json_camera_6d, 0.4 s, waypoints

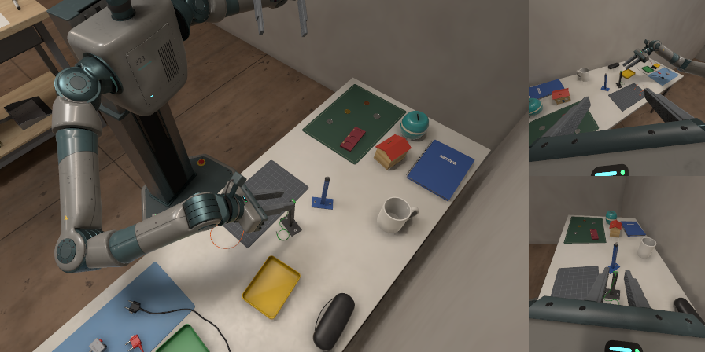R 53 65 915, 73 -5 69, 52 70 -50, 36. L 57 -445 1032, 10 99 -10, -95 7 -29, 128. Camera 988, -4 -56 -83
{"right": {"position": [0.053, 0.065, 0.915], "rotation": [0.451, -0.716, -0.532, 0.519, 0.696, -0.497], "gripper": 0.036}, "left": {"position": [0.057, -0.445, 1.032], "rotation": [0.279, -0.130, -0.952, -0.955, 0.071, -0.289], "gripper": 0.128}}

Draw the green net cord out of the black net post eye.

{"right": {"position": [0.054, 0.064, 0.917], "rotation": [0.452, -0.713, -0.535, 0.516, 0.699, -0.495], "gripper": 0.036}, "left": {"position": [0.057, -0.445, 1.032], "rotation": [0.278, -0.131, -0.952, -0.955, 0.071, -0.288], "gripper": 0.128}}
